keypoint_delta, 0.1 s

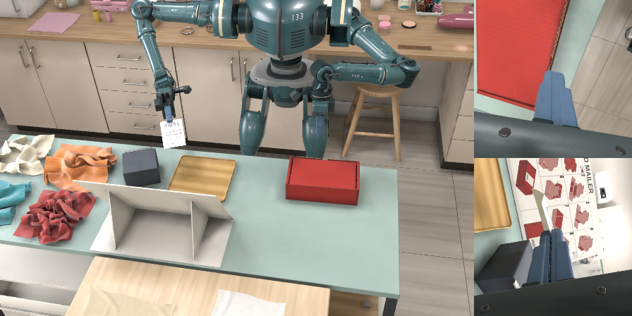R -308 1115 1480, 18 9 -98, 1 -100 -9, 0. L 203 1096 1360, -2 99 -16, 16 17 97, 0. Base. Camera 1273, -4 66 75, 100 6 0

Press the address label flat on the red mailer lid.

R499500500501496500501505501 L499500500501500505500499496 B496520500
